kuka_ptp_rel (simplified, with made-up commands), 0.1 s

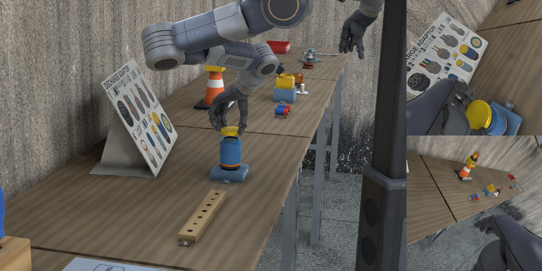R joints 43 66 -66 112 43 -98 49, 495 -163 1191, 0 0 -100, 100 0 0, 96, tips 15 -12 123, 21 106 124, 4 106 125, -13 107 122, -28 104 102. L joints 59 67 -118 116 19 -84 103, 421 223 1002, 1 0 -100, -87 -49 -1, 50, tips 15 -15 124, 21 -80 125, 4 -79 125, -13 -73 122, -27 -75 109. Torso joints 751. Base. Camera -1305 765 1494, 93 -25 -27, -25 -97 1

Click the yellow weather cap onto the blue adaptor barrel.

L: PTP_REL {A1 0.06, A2 0.03, A3 0.10, A4 -0.10, A5 0.27, A6 0.13, A7 -0.19}
L: GRIP(34.9)
